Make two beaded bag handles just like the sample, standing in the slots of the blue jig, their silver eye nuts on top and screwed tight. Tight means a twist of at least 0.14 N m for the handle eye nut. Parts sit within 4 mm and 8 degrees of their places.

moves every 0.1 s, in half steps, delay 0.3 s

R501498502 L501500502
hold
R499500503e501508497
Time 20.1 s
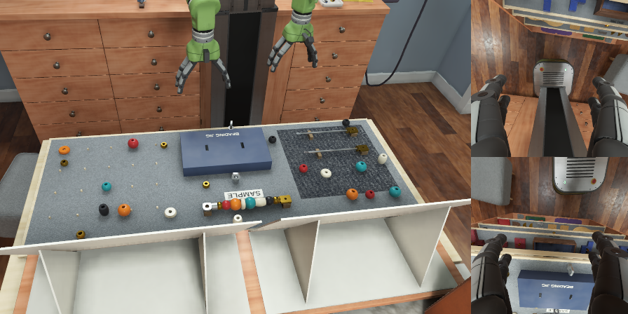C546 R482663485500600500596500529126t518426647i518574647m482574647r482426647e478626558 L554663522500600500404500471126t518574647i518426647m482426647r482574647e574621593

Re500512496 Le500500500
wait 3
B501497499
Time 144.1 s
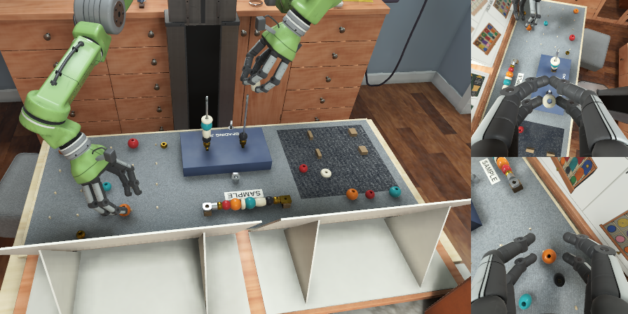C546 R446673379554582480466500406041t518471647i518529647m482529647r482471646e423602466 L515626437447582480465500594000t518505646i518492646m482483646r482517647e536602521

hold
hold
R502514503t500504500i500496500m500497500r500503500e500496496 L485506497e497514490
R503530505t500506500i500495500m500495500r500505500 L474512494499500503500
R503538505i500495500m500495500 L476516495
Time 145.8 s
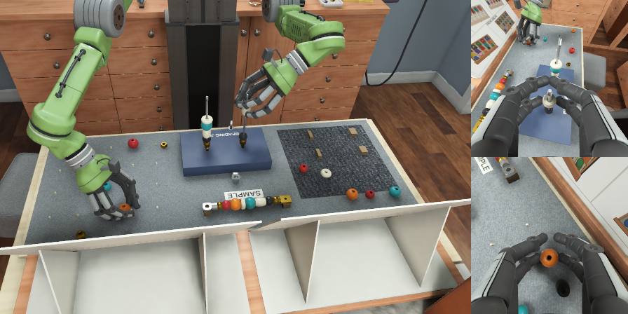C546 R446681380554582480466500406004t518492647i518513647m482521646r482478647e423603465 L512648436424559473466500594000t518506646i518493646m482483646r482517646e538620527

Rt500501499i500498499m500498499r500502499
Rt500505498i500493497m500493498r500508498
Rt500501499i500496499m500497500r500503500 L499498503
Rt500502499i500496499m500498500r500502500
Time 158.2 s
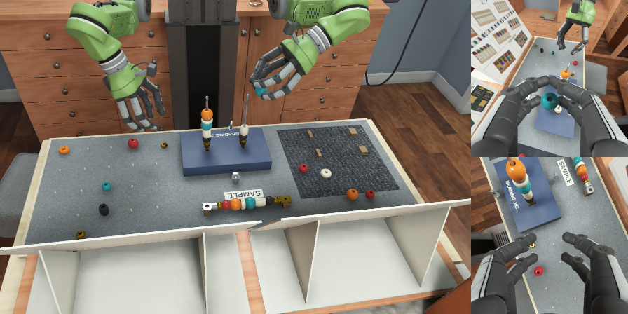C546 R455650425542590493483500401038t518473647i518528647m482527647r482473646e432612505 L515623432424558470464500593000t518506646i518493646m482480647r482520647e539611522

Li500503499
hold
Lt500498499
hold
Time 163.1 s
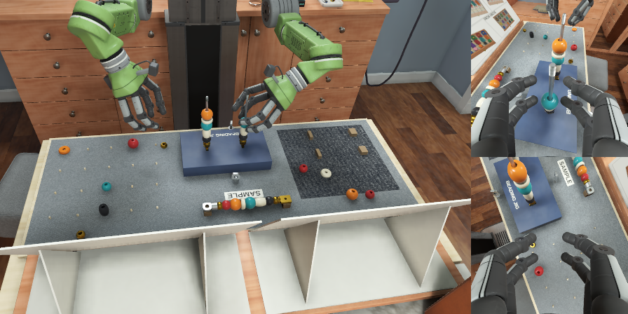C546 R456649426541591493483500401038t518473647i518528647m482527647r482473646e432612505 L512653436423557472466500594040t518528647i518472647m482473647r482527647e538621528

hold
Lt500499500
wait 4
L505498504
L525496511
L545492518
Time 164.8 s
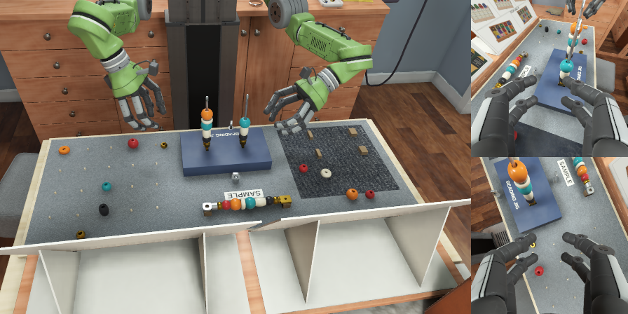C546 R456649426541591493483500401038t518473647i518528647m482527647r482473646e432612505 L539656434426554459452500587039t518527647i518473647m482473647r482527647e546621526

L588528465495470503500
L582534466495470503500
L574542468495472503500
L560552476497478502500
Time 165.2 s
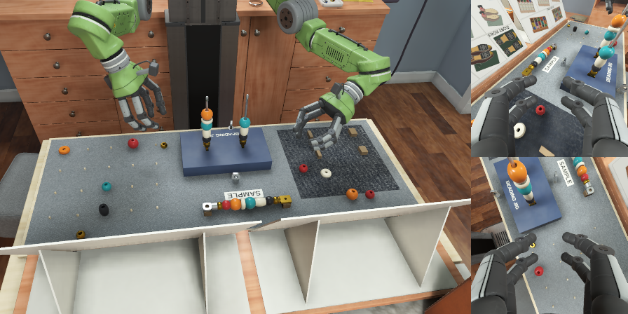C546 R456649426541591493483500401038t518473647i518528647m482527647r482473646e432612505 L559662426434549443434499575039t518527647i518473647m482473647r482527647e553622522

L532558488
L510554497499494498500
L498530501
L497508502
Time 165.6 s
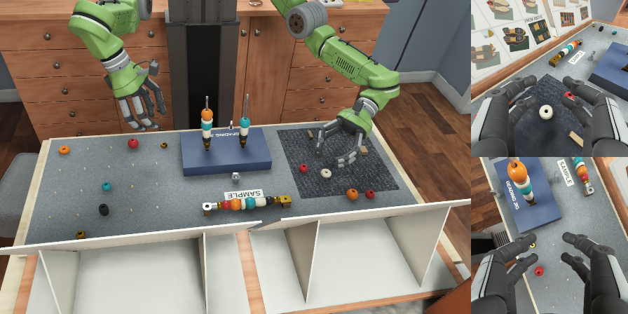C546 R456649426541591493483500401038t518473647i518528647m482527647r482473646e432612505 L571672420442546433424499565039t518527647i518473647m482473647r482527647e559624519

hold
hold
hold
hold
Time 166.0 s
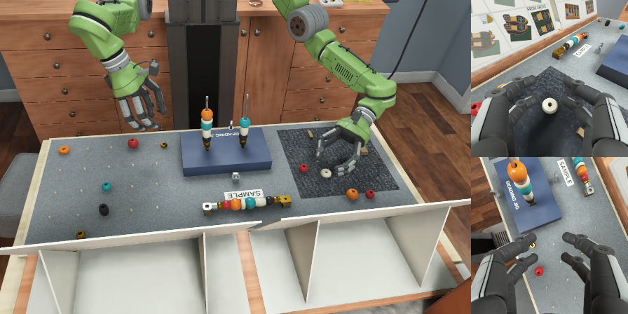C546 R456649426541591493483500401038t518473647i518528647m482527647r482473646e432612505 L571676420443546432423500564039t518527647i518473647m482473647r482527647e559625519

L498500501
hold
L497498502
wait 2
L499508503t500499500i500502500m500501500r500499500
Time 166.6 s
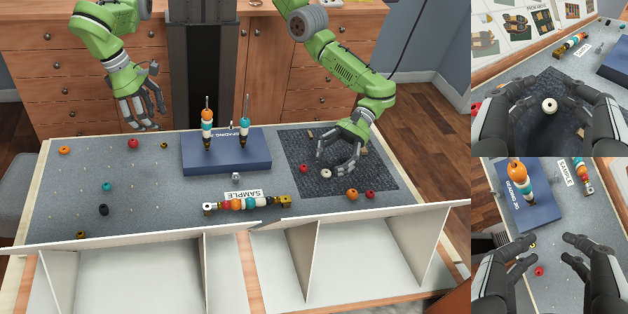C546 R456649426541591493483500401038t518473647i518528647m482527647r482473646e432612505 L571676420443547432423500564039t518527647i518473647m482473647r482527647e558625519

L498518504t500495500i500506500m500505500r500495500
L498522504t500495500
L499520503t500495500i500506500m500505500r500495500
L499512503t500495500i500506500m500505500r500495500
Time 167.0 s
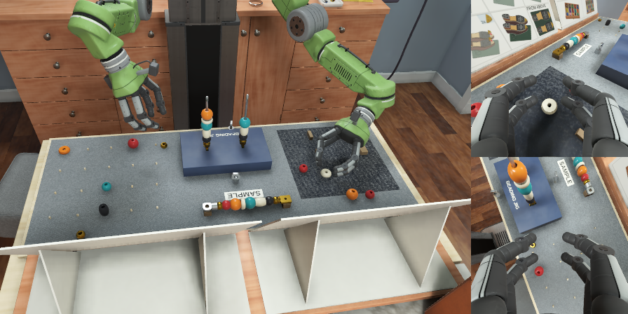C546 R456649426541591493483500401038t518473647i518528647m482527647r482473646e432612505 L571678420443547432423500564037t518527647i518473647m482474647r482527647e559625519

Lt500495500i500506500m500505500r500495500
L498502504502500499500t500495500i500506500m500505500
Lt500495500i500506500m500506500r500494500
L498504501t500495500i500506499m500507499r500493499
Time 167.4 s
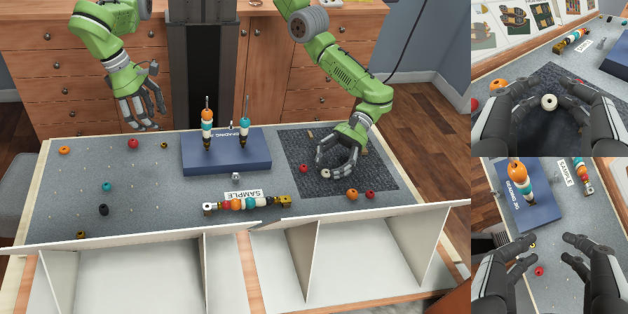C546 R456649426541591493483500401038t518473647i518528647m482527647r482473646e432612505 L571681420443546432423500564023t518520647i518481647m482478647r482523647e559626518

Lt500495500i500506499m500502499r500498499
Lt500495500i500506500
Lt500495500i500505500
Lt500495500i500505500r500498499
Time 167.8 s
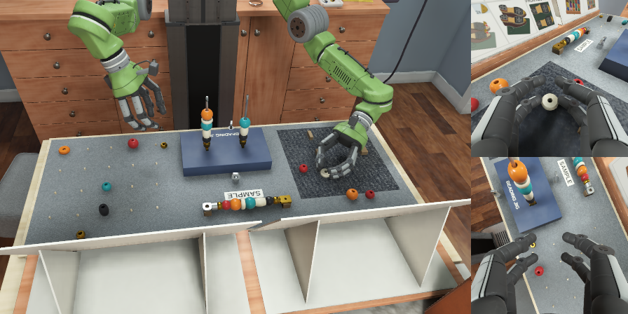C546 R456649426541591493483500401038t518473647i518528647m482527647r482473646e432612505 L571680420443547432423500564010t518513647i518488647m482481648r482522648e559626518

Lt500495500i500504500r500499500
Lt500498499i500503499m500504499r500495499
Lt500496497i500508496m500509497r500490497
Lt500498498i500505497m500506498r500493498
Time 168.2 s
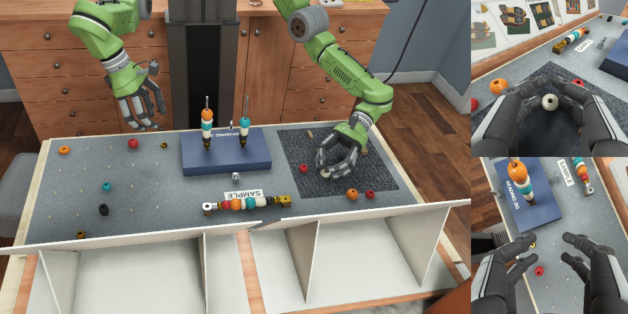C546 R456649426541591493483500401038t518473647i518528647m482527647r482473646e432612505 L571681420443547432423500564000t518508647i518493647m482481647r482522647e559626518

Lt500497499i500505498m500506498r500492498
Lt500497499
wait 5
L498476504
L493450504
L475428505499508498500
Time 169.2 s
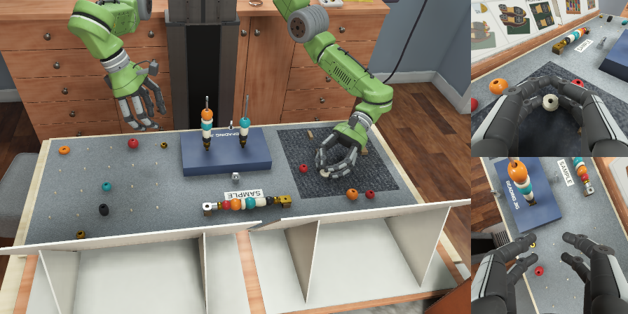C546 R456649426541591493483500401038t518473647i518528647m482527647r482473646e432612505 L571681420443547432423500564000t518507646i518494646m482482646r482522647e559626518

L453422511500516500500
L437418516500520500500i500504498
L428420516498522501500
L426422515499524503500t500498499
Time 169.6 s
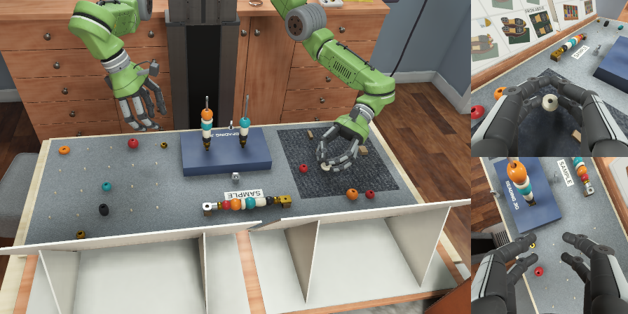C546 R456649426541591493483500401038t518473647i518528647m482527647r482473646e432612505 L568670421441547434426500567000t518507646i518494646m482482646r482521646e555624521

L426422515501526502500
L427420517501526502500
L425420518499526503500
L423420519498526501500
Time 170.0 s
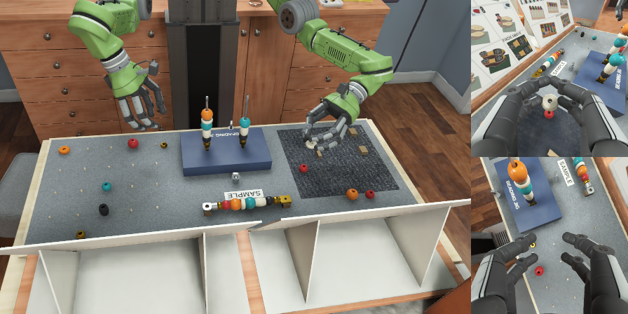C546 R456649426541591493483500401038t518473647i518528647m482527647r482473646e432612505 L553653424432548444436500577000t518507646i518494646m482482646r482521646e550620523

L422422517500526500500
L422428517501524502500
L421436518501522502500
L417454520501518502500
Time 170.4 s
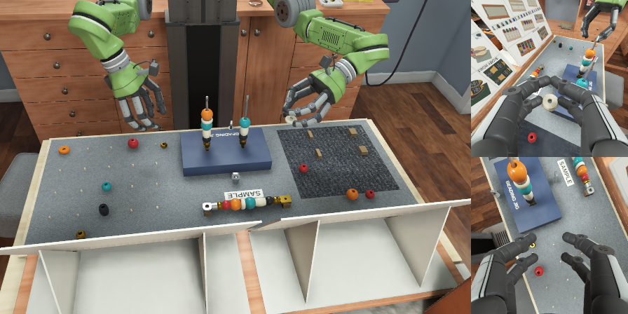C546 R456649426541591493483500401038t518473647i518528647m482527647r482473646e432612505 L537637428424548456451501587000t518507646i518494646m482482646r482521646e546615522

L416472519499514503500
L423492519
L436506517
L460508511500502500500
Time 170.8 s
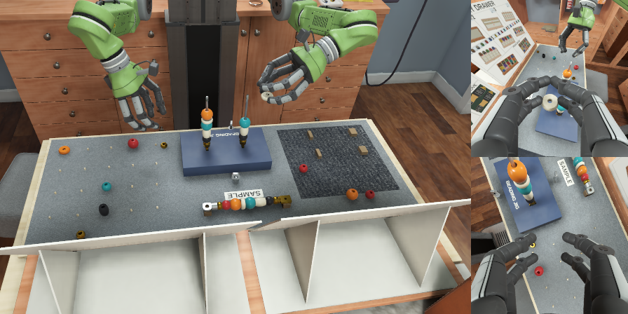C546 R456649426541591493483500401038t518473647i518528647m482527647r482473646e432612505 L519625432418548468463500593000t518507646i518494646m482482646r482521646e542612523

hold
hold
hold
hold
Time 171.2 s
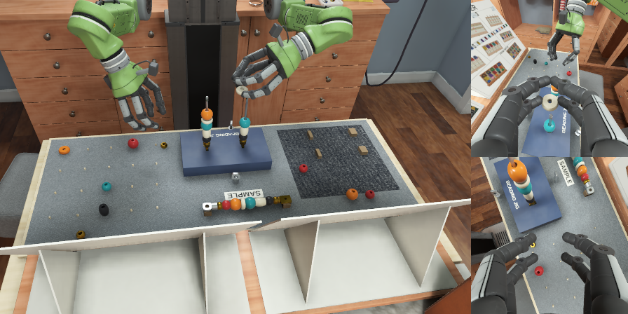C546 R455649426541591493483500401038t518473647i518528647m482527647r482473646e432612505 L508626434417548470466500594000t518507646i518494646m482482646r482521646e538613525

hold
L500496504
hold
hold
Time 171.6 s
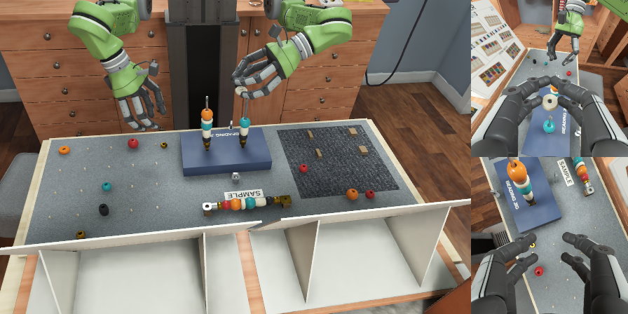C546 R456649426541591493483500401038t518473647i518528647m482527647r482473646e432612505 L508626434417547470466500594000t518507646i518494646m482482646r482521646e538613525

hold
L501500502
Le500508500
L506502506
L519506512
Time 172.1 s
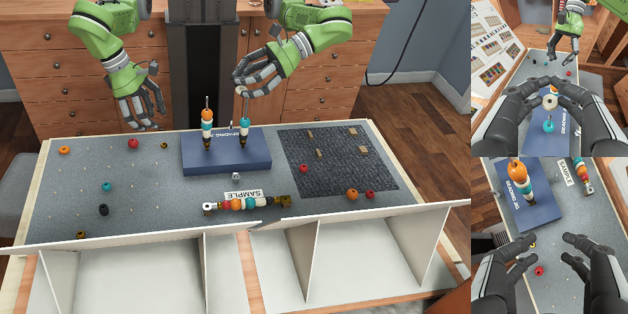C546 R456649426541591493483500401038t518473647i518528647m482527647r482473646e432612505 L508626434417547470466500594000t518507646i518494646m482482646r482521646e538613525

L523512512
L517518509
L508522507
L502528503
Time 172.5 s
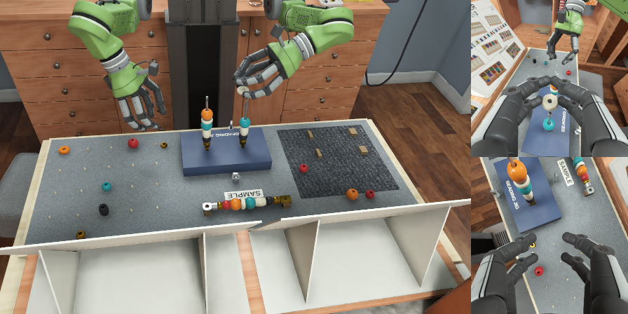C546 R455649426541591493483500401038t518473647i518528647m482527647r482473646e432612505 L511627435417547470466500594000t518507646i518494646m482482646r482521646e539614526

L499542503
L499560503
L499568503
L499566503
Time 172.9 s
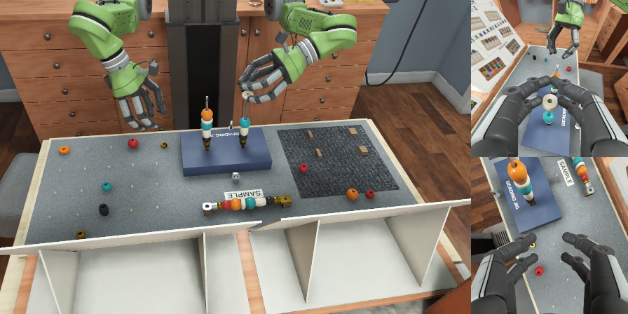C546 R456649426541591493483500401038t518473647i518528647m482527647r482473646e432612505 L513633436417547470466500594000t518507646i518494646m482482646r482521646e539616527

L499548503
L499522503
hold
hold
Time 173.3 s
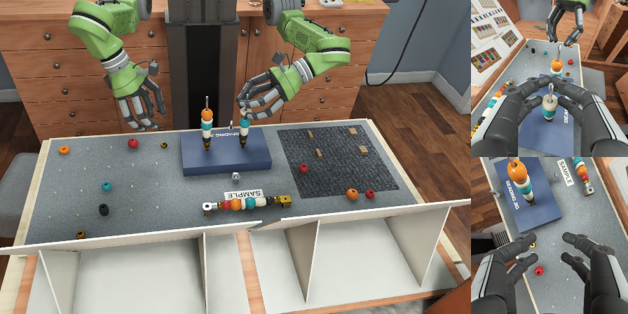C546 R456649426541591493483500401038t518473647i518528647m482527647r482473646e432612505 L513647436417547470466500594000t518507646i518494646m482482646r482521646e539621528

hold
L501498502i500503499
hold
Rt500501500i500498500m500499500r500501500
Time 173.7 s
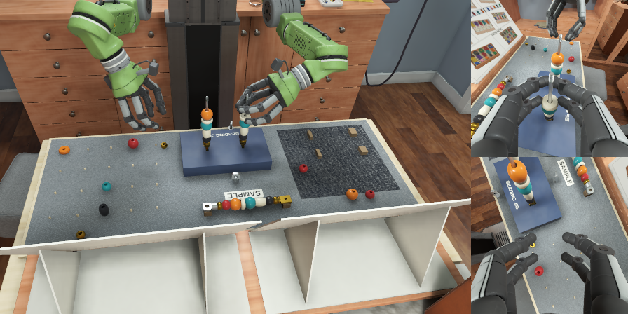C546 R456649426541591493483500401038t518473647i518528647m482527647r482473646e432612505 L512648436417547470466500594000t518507646i518494646m482482646r482521646e539621528

Lt500501499i500500499m500504499r500496499
Lt500511500i500489500m500498500r500501500
Rr500501500 Lt500518500i500480500m500493500r500505500
Lt500518501i500479501m500492500r500506500
Li500486500m500493500
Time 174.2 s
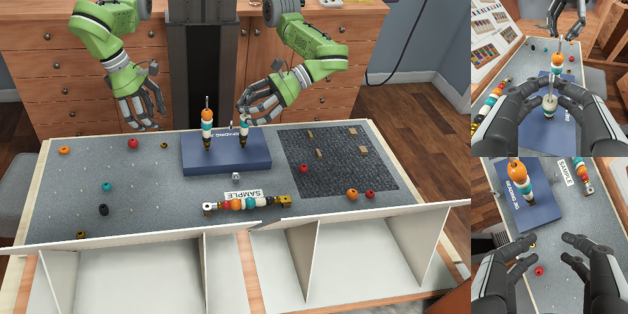C546 R456649426541591493483500401036t518474647i518526647m482526647r482473646e432612505 L513648436417547470466500594002t518510646i518493646m482481647r482521647e539621528

Lt500504500i500494500
hold
R501498502
R518498492499504503500
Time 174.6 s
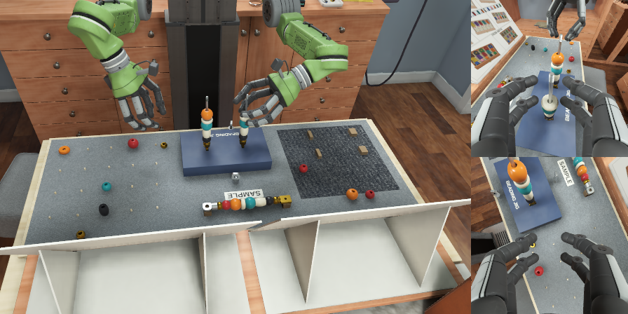C546 R456649426541591493483500401036t518474647i518526647m482526647r482474646e432612505 L513648436417547470466500594039t518528647i518473647m482473647r482527647e539621528

R545498478501512509500
R569500464504518514500 L517496509
R588500456505522516500 L542494517
R597500453505526516500 L564492518500494500500
R601500455504526514500 L576490516500488500500
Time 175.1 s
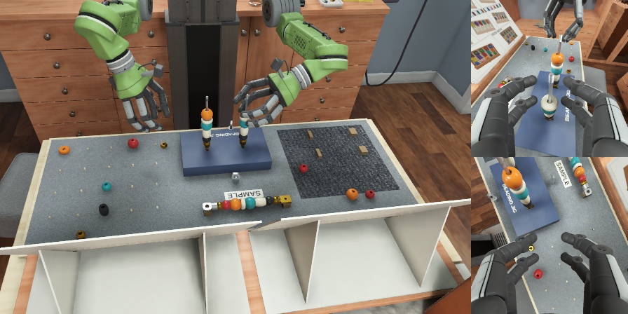C546 R462649422537592491477500403035t518474647i518526647m482526647r482474646e436611501 L513648436417547470466500594039t518527646i518473647m482473647r482527647e539621528

R603502466501524509500 L584490509502480499500
R603504477497524502500 L588492500502470496500
R604508488495524496500 L588492493501464495500
R606510499492522491500 L589494490501462495500
